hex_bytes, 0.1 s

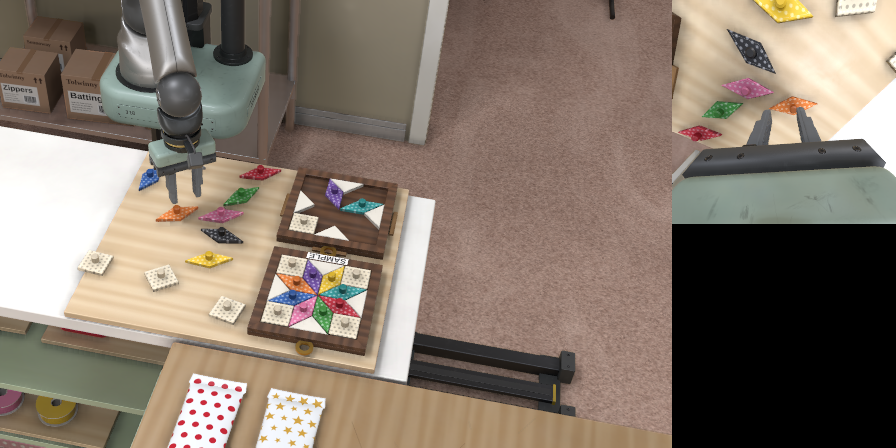R -202 1191 1343, 1 100 0, -88 1 -47, 36. Camera 1265, 5 68 73, 100 -7 0

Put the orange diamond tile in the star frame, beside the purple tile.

7E483883A8028017CCAD0
